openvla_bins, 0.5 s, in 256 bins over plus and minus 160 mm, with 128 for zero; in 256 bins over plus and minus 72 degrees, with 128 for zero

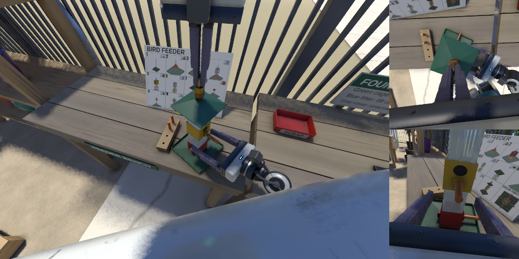R 37 42 510, -71 -39 59, 69 -59 43, 96. L 13 -123 326, 0 59 80, 98 17 -12, 5. Base. Head -12 54. Camera 541, 0 -59 -81

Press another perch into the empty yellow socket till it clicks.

128 128 128 128 128 128 191 128 128 128 128 128 128 89 128 128 128 128 128
